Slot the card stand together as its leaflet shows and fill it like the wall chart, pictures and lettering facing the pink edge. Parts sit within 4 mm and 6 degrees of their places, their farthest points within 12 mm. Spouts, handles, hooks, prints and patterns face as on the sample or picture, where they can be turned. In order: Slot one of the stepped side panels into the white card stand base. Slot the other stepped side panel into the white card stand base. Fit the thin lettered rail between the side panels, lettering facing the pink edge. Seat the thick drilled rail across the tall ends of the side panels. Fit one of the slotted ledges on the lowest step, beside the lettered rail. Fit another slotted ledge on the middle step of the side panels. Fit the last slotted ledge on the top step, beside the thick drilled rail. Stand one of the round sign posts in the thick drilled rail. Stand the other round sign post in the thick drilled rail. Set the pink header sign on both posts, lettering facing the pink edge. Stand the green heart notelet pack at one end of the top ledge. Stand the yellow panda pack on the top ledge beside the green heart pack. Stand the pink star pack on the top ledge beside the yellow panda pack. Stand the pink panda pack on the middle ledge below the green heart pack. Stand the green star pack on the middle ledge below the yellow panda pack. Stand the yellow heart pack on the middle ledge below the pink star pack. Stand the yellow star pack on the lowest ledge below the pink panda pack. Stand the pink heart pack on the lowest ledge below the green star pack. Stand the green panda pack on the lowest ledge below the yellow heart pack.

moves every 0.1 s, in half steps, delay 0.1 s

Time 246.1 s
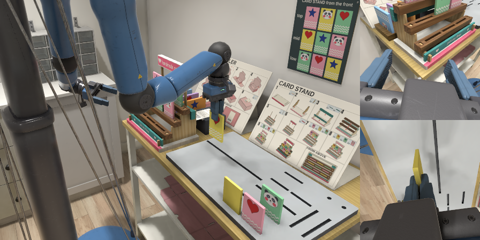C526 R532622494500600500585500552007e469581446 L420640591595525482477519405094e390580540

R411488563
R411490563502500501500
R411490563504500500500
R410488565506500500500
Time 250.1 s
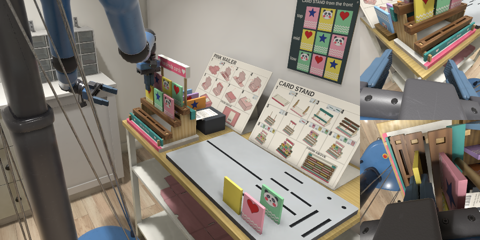C526 R465626579500600500585500553007e463559499 L420640591595525482477519405094e390580540

R500500500
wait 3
R500500500500500500512
R501502498
hold
hold
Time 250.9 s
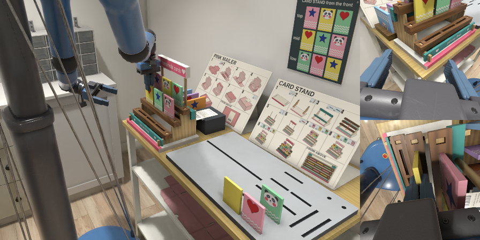C526 R465626579500600500585500553007e463559499 L420640591595525482477519405094e390580540

hold
hold
R500494500
R500478500
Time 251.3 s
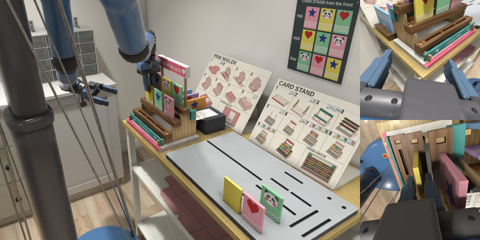C526 R465626579500600500585500553019e463559499 L420640591595525482477519405094e390580540

R500462500
R501446496
R506442485
R518454462
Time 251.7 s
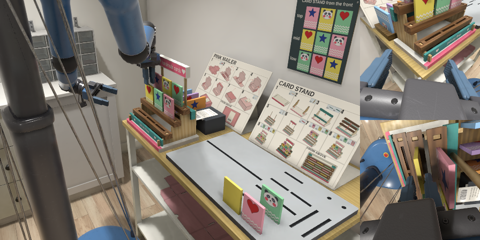C526 R465618579500600500585500553019e463560498 L420640591595525482477519405094e390580540

R529470438
R539486418
R545498408500500500503
R546506404503500499500
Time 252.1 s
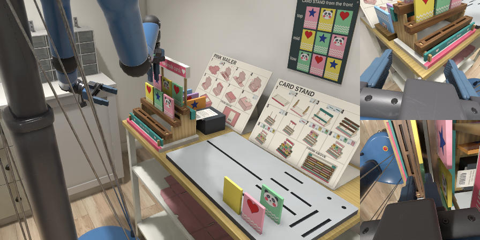C526 R472611564500600501585500553019e465568488 L420640591595525482477519405094e390580540

R545512406504500500500
R545516408503500499500
R545516406
R545516406
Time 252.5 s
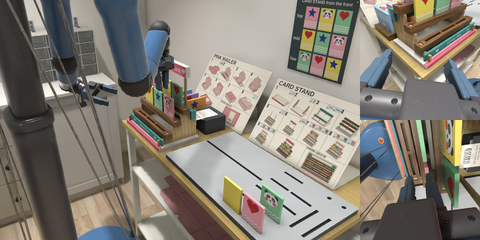C526 R483613543500600504585498553022e467577468 L420640591595525482477519405094e390580540

R545516408
R545514408
R545514406499500497500
R545516406
